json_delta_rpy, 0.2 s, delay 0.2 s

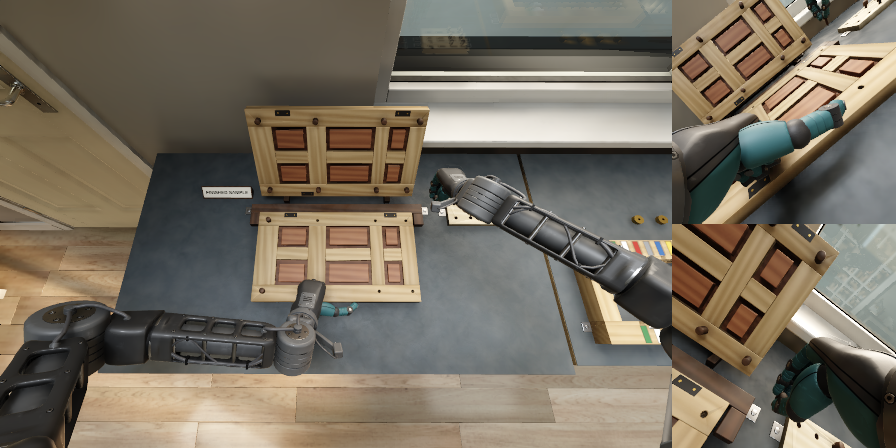R 567 -271 91, 0 0 -100, 100 0 0, 5, tips 16 35 124, 23 53 125, 7 57 126, -10 43 56. L 305 47 18, 3 0 -100, -99 14 -3, 0, tips 109 -41 66, 20 -42 64, 2 -38 64, -10 -38 58. Base. Head 0 69. Camera 217 0 786, 36 0 -93, 0 -100 0

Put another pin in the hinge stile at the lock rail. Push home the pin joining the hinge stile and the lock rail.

{"right": {"position": {"x": -6.2, "y": 46.8, "z": 0.4}, "grip": 0.00}, "left": {"position": {"x": -1.8, "y": 0.2, "z": 1.7}, "middle": {"middle_x": 1.1, "middle_y": -2.2, "middle_z": 4.4}}}
